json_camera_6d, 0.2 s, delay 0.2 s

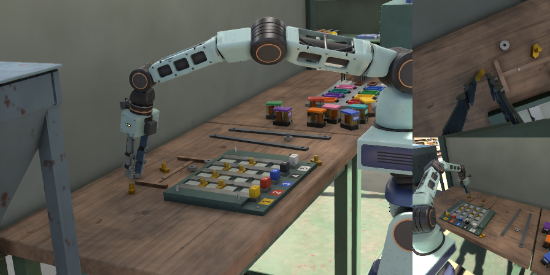R -206 89 1806, -15 89 42, 58 -27 77, 30. Base. Camera 1539, -6 -96 -28
{"arm": {"position": [-0.206, 0.089, 1.806], "rotation": [-0.799, -0.360, 0.482, 0.583, -0.268, 0.767], "gripper": 0.030}, "base": [0.000, 0.000, 0.000]}

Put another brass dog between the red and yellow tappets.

{"arm": {"position": [-0.218, 0.103, 1.814], "rotation": [-0.749, -0.398, 0.529, 0.645, -0.256, 0.720], "gripper": 0.030}, "base": [0.000, 0.000, 0.000]}
